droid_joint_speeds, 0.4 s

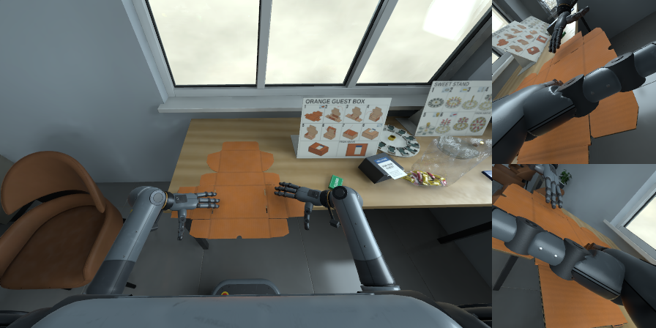R joints -11 19 1 108 65 -70 -61, 449 -216 771, 11 25 -96, 51 82 27, 96, tips 123 1 32, 33 143 96, 6 149 105, -22 144 96. L joints -13 24 -7 118 57 -77 -57, 408 205 786, 3 -6 -100, -36 93 -7, 96, tips 124 -2 32, 33 -140 100, 6 -149 107, -22 -145 95. Torso joints 690. Base. Head -1 50. Camera 126 -1 1440, 64 -1 -77, -1 -100 0

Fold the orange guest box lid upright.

[0.38, 0.06, 0.10, -0.37, 0.17, -0.11, 0.15, 0.00, 0.000, 0.000, 0.000, 0.000, 0.000, 0.000, 0.000, 0.003, -0.003, 0.000, 0.000, 0.003, 0.22, 0.05, -0.64, 0.18, -0.65, -0.26, 0.31, 0.00, 0.000, 0.000, 0.000, -0.002, -0.002, -0.002, 0.000, -0.005, -0.008, 0.000, 0.000, 0.000, -0.001, 0.000, 0.000, 0.000, 0.00, 0.00]
